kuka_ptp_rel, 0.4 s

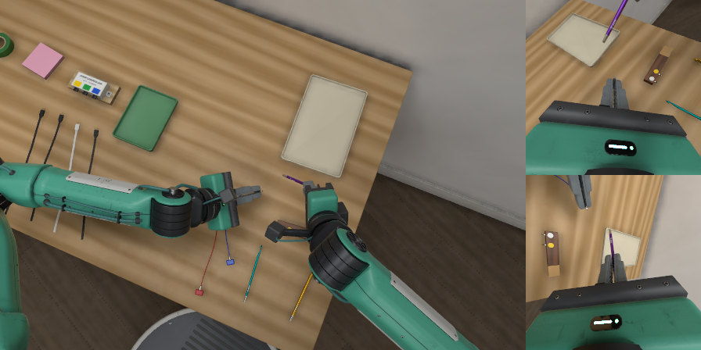R joints 81 27 -80 110 -125 64 -42, 614 47 156, 52 48 -71, 56 44 70, 5. L joints 59 56 -73 129 35 -54 -155, 565 148 73, 66 -41 -63, -70 -65 -31, 4. Torso joints 548. Camera 414 23 927, 22 15 -96, 54 -84 0

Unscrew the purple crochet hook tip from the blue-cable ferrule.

R: PTP_REL {A1 -3.83, A2 -2.88, A3 3.09, A4 -9.22, A5 -0.83, A6 -3.21, A7 12.13}
R: GRIP(0.0)
L: PTP_REL {A1 4.09, A2 -6.92, A3 2.70, A4 -7.01, A5 10.72, A6 -18.45, A7 14.55}
L: GRIP(0.0)
